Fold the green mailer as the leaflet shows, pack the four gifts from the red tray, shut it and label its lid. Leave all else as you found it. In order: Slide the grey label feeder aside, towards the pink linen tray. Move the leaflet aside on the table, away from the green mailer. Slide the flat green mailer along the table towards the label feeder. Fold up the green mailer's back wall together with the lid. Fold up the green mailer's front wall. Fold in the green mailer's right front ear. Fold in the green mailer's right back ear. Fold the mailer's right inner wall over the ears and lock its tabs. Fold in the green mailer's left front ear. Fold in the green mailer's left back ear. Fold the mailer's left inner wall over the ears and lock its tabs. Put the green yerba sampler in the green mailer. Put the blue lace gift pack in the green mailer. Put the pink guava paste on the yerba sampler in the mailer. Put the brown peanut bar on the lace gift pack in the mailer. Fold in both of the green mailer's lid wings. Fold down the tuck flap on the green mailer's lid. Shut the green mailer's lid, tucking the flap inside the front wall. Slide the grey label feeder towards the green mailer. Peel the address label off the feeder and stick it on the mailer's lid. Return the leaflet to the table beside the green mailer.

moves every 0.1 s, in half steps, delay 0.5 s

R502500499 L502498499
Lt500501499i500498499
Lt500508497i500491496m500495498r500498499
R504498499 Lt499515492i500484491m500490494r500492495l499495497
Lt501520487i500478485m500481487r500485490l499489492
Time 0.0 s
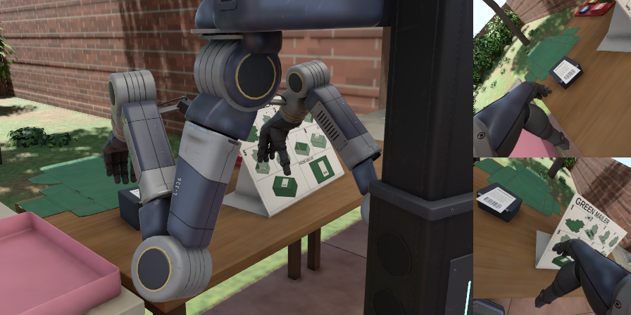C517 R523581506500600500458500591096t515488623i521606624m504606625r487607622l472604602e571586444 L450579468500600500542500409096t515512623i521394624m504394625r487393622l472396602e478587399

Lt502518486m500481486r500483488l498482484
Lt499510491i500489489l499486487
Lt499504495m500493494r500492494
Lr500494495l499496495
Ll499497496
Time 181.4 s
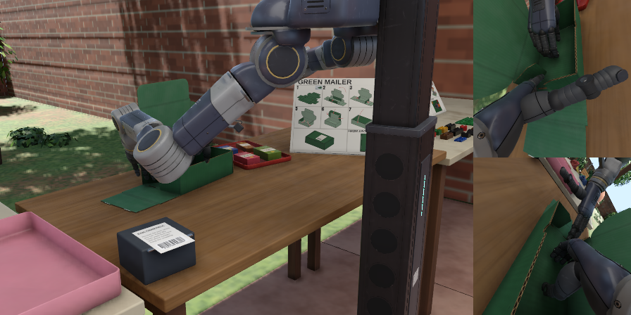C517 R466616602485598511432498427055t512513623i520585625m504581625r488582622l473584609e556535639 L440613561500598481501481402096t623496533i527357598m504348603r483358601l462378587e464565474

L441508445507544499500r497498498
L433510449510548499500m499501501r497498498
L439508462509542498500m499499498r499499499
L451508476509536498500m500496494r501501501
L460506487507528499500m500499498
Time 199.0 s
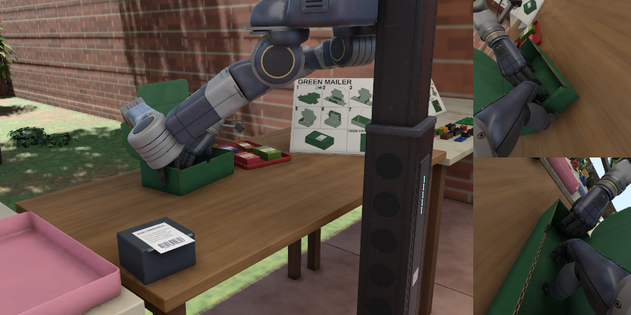C517 R467616600485598511432498427054t511514623i520586625m504581625r488582622l473584609e556533640 L447612568485599494436485424004t515459623i521440624m504440624r488442620l473440609e460560481

hold
R505508496e510526499
Re523552499
Re534570497
Re535578492
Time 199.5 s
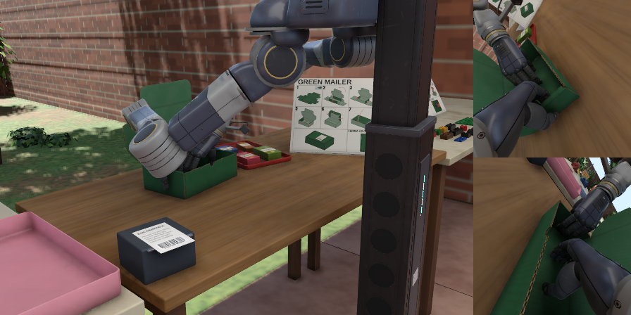C517 R471616594485598510432498427055t511513624i520584625m504581625r488582622l473584609e555529640 L450612562485599494436485424004t516459623i521440624m504440624r488442620l473440609e462562475

Re534582484
Re533584477
Re530582470
Re527580464
R503506497e522578458
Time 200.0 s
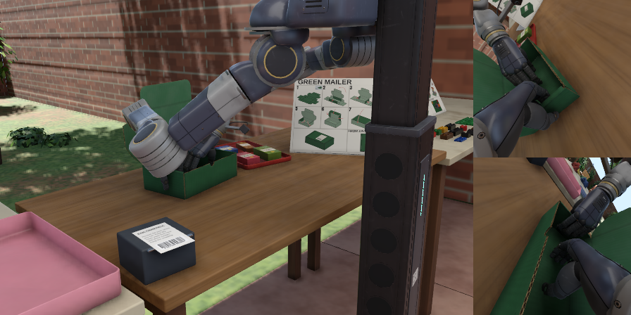C517 R471616594485598510432498427055t511513624i521584625m504581625r488582622l473584609e560540639 L450612562485599494436485424004t516459623i521440624m504440624r488442620l473440609e462562475

Re518576453
Re514570449
Re510566444
R503498500500498500500t504499500i500501500m500501500r500501500l499501500e505554446 Lt502479490i500509497m500503499l500501500
R499470508500496500500t504493501i500506501m500507501r500507501l499506499e494524471 L499506496t500494498i500503499m500501500r500501500l500501500
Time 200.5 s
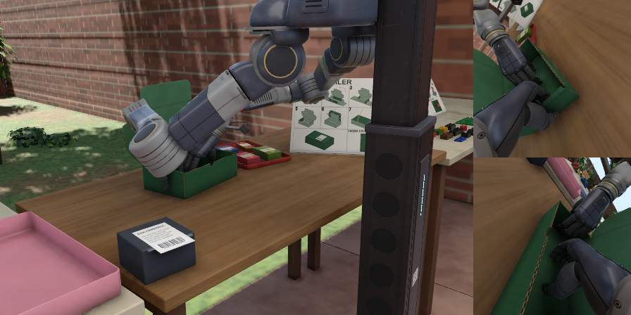C517 R471616594486598510432498427055t511513624i521584625m504581625r488582622l473584609e567561631 L450612562485599494436485424004t516459623i521440624m504440624r488442620l473440609e462562475

R496434517498494501500t502482500i500512501m500518501r500516501l500512497 L499504496t500501500i500499500m500499500r500499500l500499500
R496402514t501478499i500519499m500523500r500519500l500518493 Lt500502500i500498500m500498500r500497500l500497500
R504390507500502500500t501482498m500518499r500514499l500514494 L499496496499498498500t500503500i500497500m500496500r500496500l500495500
R519404516499516498500i500509498r500510498 L497462497503496485500t500505500i500496500m500495500r500495500l500494500e488486502
R534428531496532498500 L496424501508494475500t500517500i500485500m500487500r500486501l500487500e484476503
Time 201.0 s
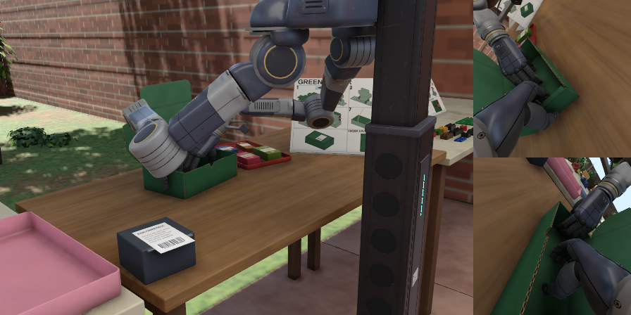C517 R471616593486598510433498426055t513513624i521584625m504581625r488582622l473584609e569574621 L450612562485599494436485424004t516459623i521440624m504440624r488442620l473440609e462562475

R547456544493544498500 L497396500510496481500t500525501i500478501m500481501r500479502l499480500e483470499
R553478550493550498500i500501500r500501500 L501390486509494489500t500529500i500473501m500475501r500473501l498476499e487472482
R555490550495552497500 L503416445506476495500t500528500i500476501m500473501r500479501l499476496e510494437
R553492550495552497500 L502450404503456497500t500524500i500479499m500477500r500475500l500479493e537516398
R550494547493552498500 L501476384500446500500t500518499m500484500e562528387
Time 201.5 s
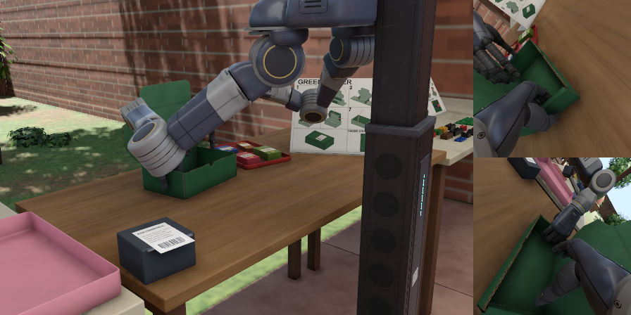C517 R472592597486599510431497427096t515489623i521604625m504606626r488604622l472604603e566568625 L449609561490599494437488423012t515463624i521436624m504436624r488438620l473436609e461560475

R551496546493552498500 L503490382499446498500t500511498m500492499e577532396
R553498550493550495500 L504494390499448498500e587532411
R552498553493550495500 L503498401499452498500e586528428
R552498553495552497500 L502500425497464500500
R553498550495552497500e526512481 L501502449497478500500
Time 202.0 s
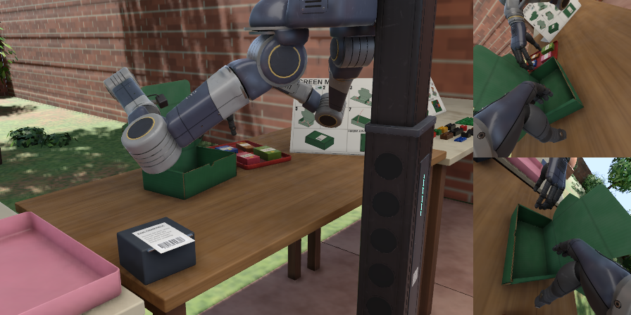C517 R486585611492599509406495466096t515488623i521606624m504606625r488607621l472604602e580573624 L449586551500600500452500412086t515502625i521400626m504402626r488405622l472402606e462557461

R547498547495546497500e522506486 L501502476500490500500
R542500540495538497500e517506489 L501500492500496500500
R534500531496530498500e511506491
R524500522497522500500
R513500512499512498500
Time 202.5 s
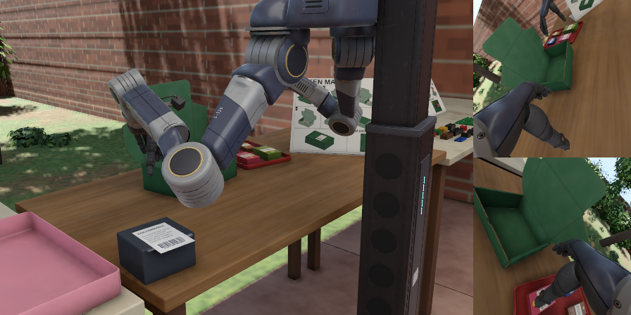C517 R500585624498600504401497515096t515488623i521606624m504606625r488607621l472604602e591578616 L450585523500600500496500400096t516512623i521395624m504394625r488394622l472396602e484565439

hold
hold
hold
hold
hold
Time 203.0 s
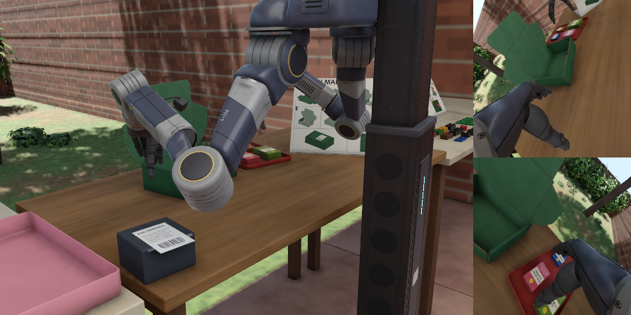C517 R510585634500600500412500548096t515488623i521606624m504606625r488607621l472604602e595580613 L450585520500600500501500400096t516512623i521395624m504394625r488394622l472396602e487566437

L502498496
hold
L503498497
hold
hold
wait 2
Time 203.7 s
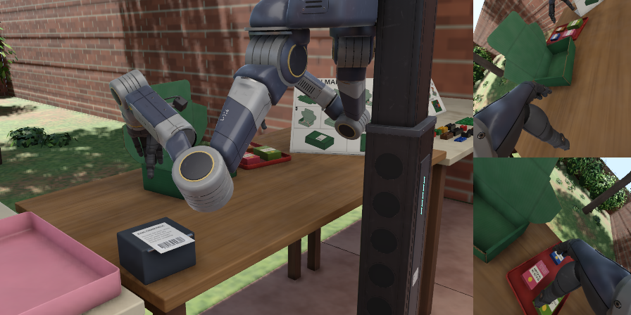C517 R511585635501600500413501549096t515488623i521606624m504606625r488607621l472604602e595580613 L450585519500600500501500400096t516512623i521395624m504394625r488394622l472396602e487566437

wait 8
Rt500498499i500503499m500501499
Rt500491496i500511495m500507497r500504498l500501499
Rt499483491i500517490m500514492r500511494l499507495
Rt501479486i500520485m500520486r500515490l499511492
Rt498485488m500514489r500516489l497519484
Rt499492492i500509491m500509492l498515487
Rt500497496i500504495m500505495r500508493
Rr500506495l499505494
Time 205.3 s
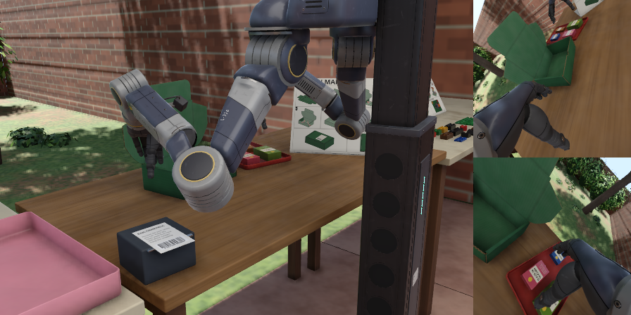C517 R511585635501600500413501549096t515480620i521615620m504613622r488611619l472604602e595580613 L450585519500600500501500400096t516512623i521395624m504394625r488394622l472396602e488566437

hold
hold
hold
hold
hold
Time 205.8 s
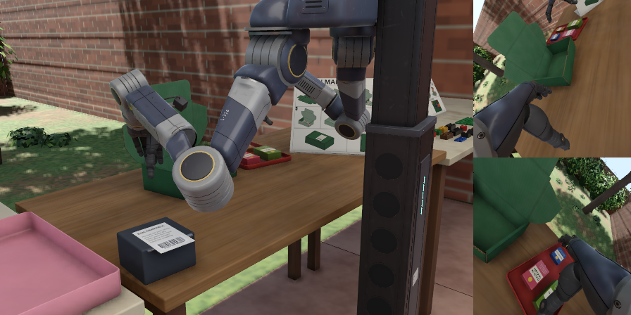C517 R511585635501600500413501549096t515464607i521630608m504629609r487628607l470622587e595580613 L450585519500600500501500400096t516512623i521395624m504394625r488394622l472396602e488566437

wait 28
R520500517500518500500t499503504i500496504m500496504r500495504l501496505
R537502537500536500500t499511509i500488510m500488510r500487510l503490511
R547506549501546502500t500512510i500487510r500487510l502490511
R549512555501550502500t500511507i500486510m500488509r500488509l502489510
R548530554500550500500t500507504i500494504m500495504r500495503l500495504
R543550548499544498500t500504502i500495503m500495503r500495503l500495504e508520459
R526562528502526499500t500503502i500497502m500496503e507522452
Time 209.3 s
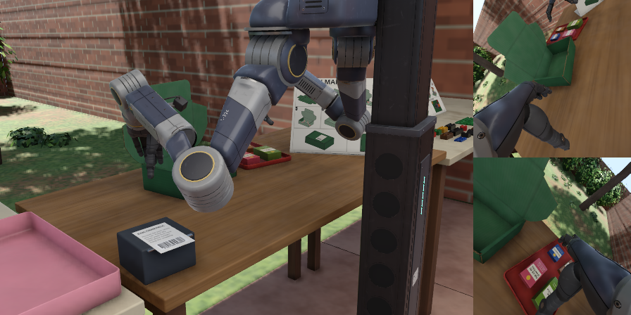C517 R514585639500600499420501560096t515467610i521626611m504626612r487626609l470621588e596581611 L450585519500600500501500400096t516512623i521395624m504394625r488394622l472396602e488566437

R509560508t500503502m500496502r500497502e504522449
R502538499t500503501i500494502m500496501
R502514499500500500500t500496497i500499500m500499500
Rt500502501i500499500
R502500499t500501500i500503499
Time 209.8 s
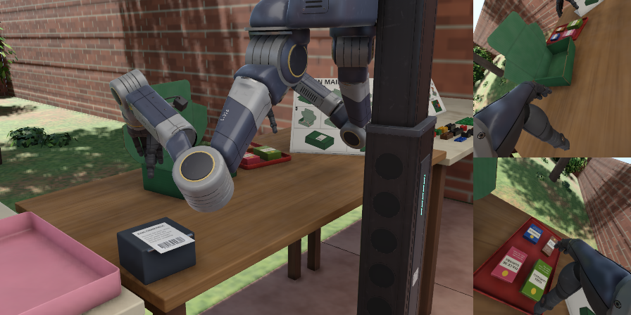C517 R525595652500600499450500586096t515480619i521613620m504614621r488614618l472610598e598586600 L450585519500600500501500400096t516512623i521395624m504394625r488394622l472396602e487566437

Rt502503502i500501500
Rt500501500
hold
Rt499500500
hold
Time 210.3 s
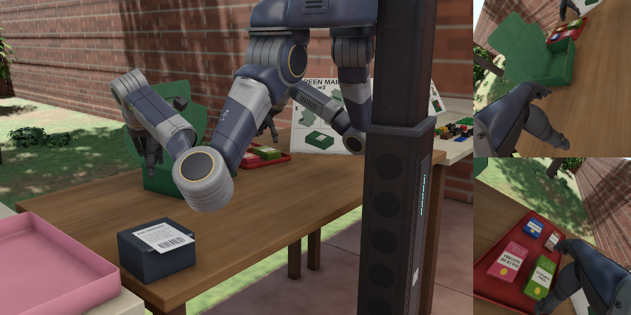C517 R525601652500600500450500587096t515482620i521610621m504611622r488612619l472609599e598588596 L450585519500600500501500400096t516512623i521395624m504394625r488394622l472396602e487566437

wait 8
R502520499
R502542499
R502546499
R502538499
R502536499
R503532500
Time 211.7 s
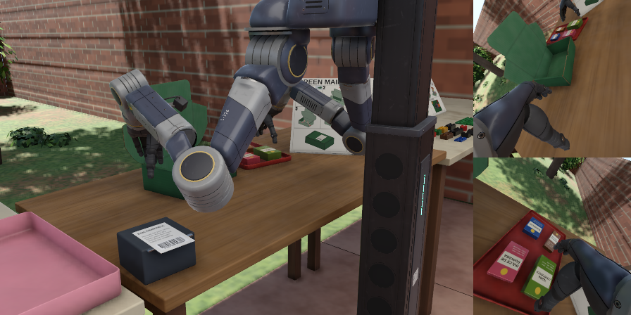C517 R525601652500600500450500587096t515483620i521611621m504611622r488612619l472609599e598589594 L450585519500600500501500400096t516512623i521395624m504394625r488394622l472396602e487566437

R502520499
R502508499
hold
hold
hold
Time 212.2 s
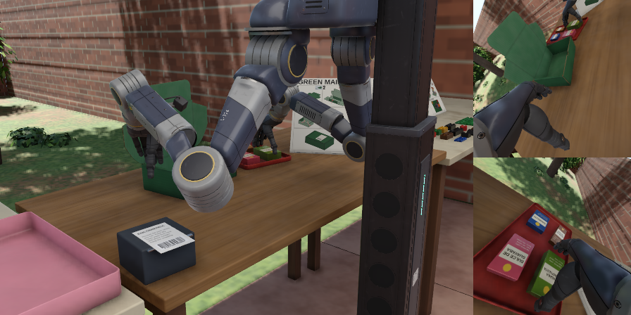C517 R525613651500600500450500587096t515483620i521611621m504611622r488612619l472609599e596592584 L450585519500600500501500400096t516512623i521395624m504394625r488394622l472396602e487566437

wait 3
Rt500501500i500499500l500498501
Rt500509504i500491504m500491503r500491503l500490506
Rt500511504i500489504m500489503r500489503l500489506
Rt500510503i500490503m500489502r500489502
Rt500501500i500501500m500503500r500497501l500500501
Rt500506502i500500501m500504500
Rt500510503i500497501m500502500
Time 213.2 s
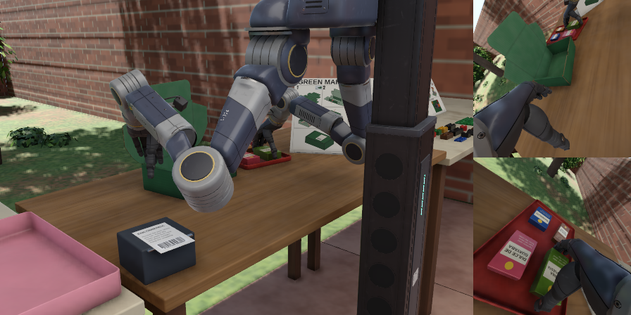C517 R525614651500600500450500587096t515484621i521609622m504610623r488610619l472606601e595592583 L450585519500600500501500400096t516512623i521395624m504394625r488394622l472396602e487566437

Ri500493502r500499500
Ri500493502
hold
Rr500499500
R503484500
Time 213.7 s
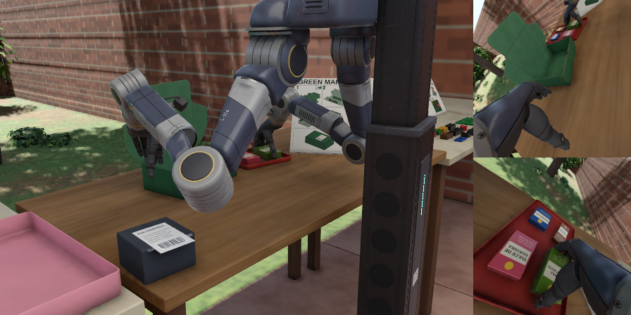C517 R525614651500600500450500587096t515487622i521608623m504606625r488602622l472601604e595592583 L450585519500600500501500400096t516512623i521395624m504394625r488394622l472396602e487566437

R503458500e514488541
R503436500e516482560
R502426499e511478566
R486426480500498500500e500478565
R462434451500494500500e485478563
R439452428500488500500t500511503i500497501m500495501r500498500l501497502e470482554
R426474413500486500500e456486545
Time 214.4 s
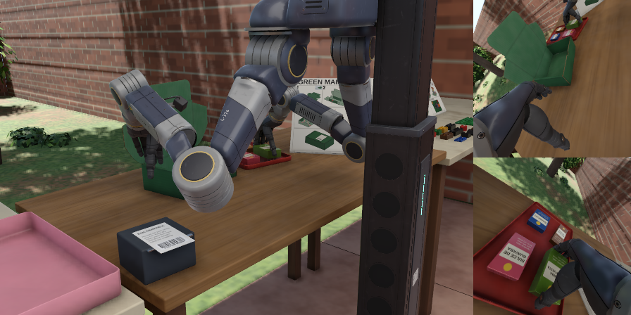C517 R526608652500600500450500587096t515486622i521607624m504604625r488601622l472601604e597590590 L450585519500600500501500400096t516512623i521395624m504394625r488394622l472396602e487566437

R425488411500486500500t500498499i500503498m500496500r500497500l500502499
R456494445t500495498i500503499m500496500r500498500l500499500
R489498483
R503500500498498501500i500503498l500501500
Rl500500501
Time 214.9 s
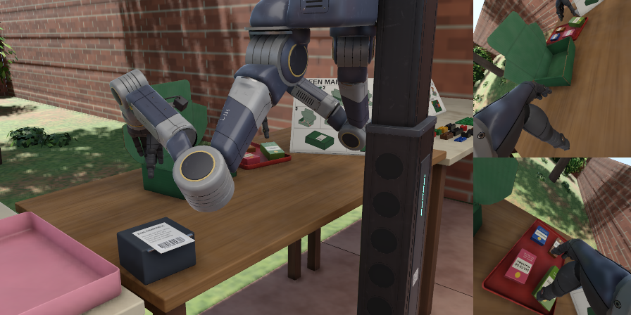C517 R518593642500600500446500584087t515498626i521597627m504603625r488600622l472601604e594586603 L450585519500600500501500400096t516512623i521395624m504394625r488394622l472396602e488566437

R503500500500500500500
Rt500503500i500507498
Rt500507501i500505499m500499500
Rt500499500i500503498m500500499
Rt500497500
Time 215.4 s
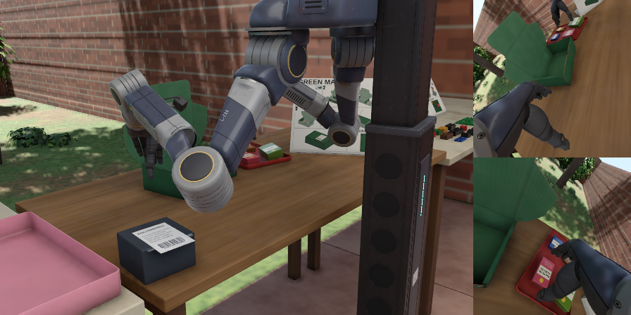C517 R507591630500600500440500580085t515496624i521596627m504597626r488598622l472600605e588584608 L450585519500600500501500400096t516512623i521395624m504394625r488394622l472396602e487566437

Ri500498499m500501500
hold
hold
hold
hold
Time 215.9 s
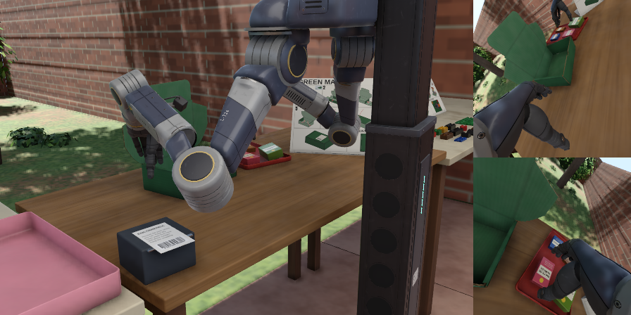C517 R507591630500600500441500580082t515500625i521599626m504596625r488598622l473597606e587584608 L450585519500600500501500400096t516512623i521395624m504394625r488394622l472396602e487566437

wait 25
R512498508502504499500t500493499i500506500m500507500r500507500l499507497
R522500520503510495500t500485495i500516495m500516496r500515496l499513492
R532500528505514490500t500483493i500516493m500517495r500515495l500513492
R538500536507518489500m500511495r500511495
R545500541508520488500
R549502545508522485500l499504497e510492512
R550506547510524484500r500501500e512490514
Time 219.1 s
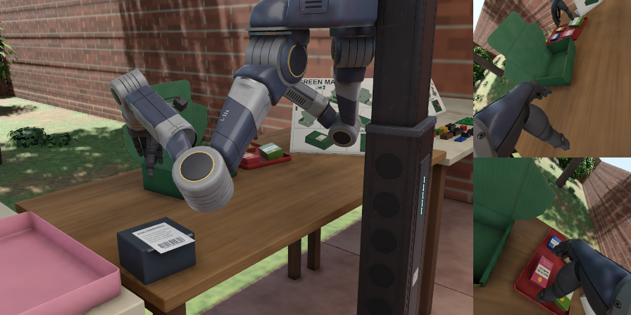C517 R509591632501600501442500582094t515492624i521601625m504601625r488602622l473599605e588584608 L450585519500600500501500400096t516512623i521395624m504394625r488394622l472396602e488566437

R549510545510522484500t500500499l499503497
R539520537508518488500l499503497
R530530527506514492500
R516534513
R505530503
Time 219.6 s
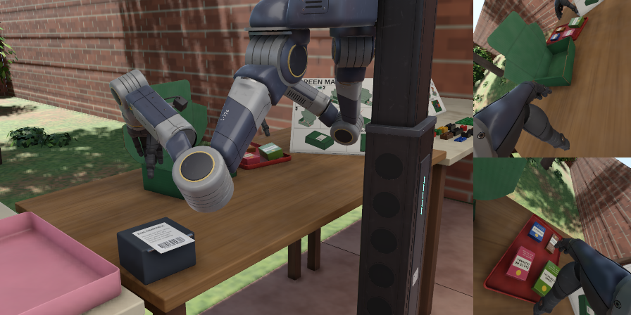C517 R522592644515599507461500592096t515478618i521615619m504615620r488616616l473610599e590583610 L450585519500600500501500400096t516512623i521395624m504394625r488394622l472396602e488566437

R502518499
R500506497500500500500
hold
R503500500
hold
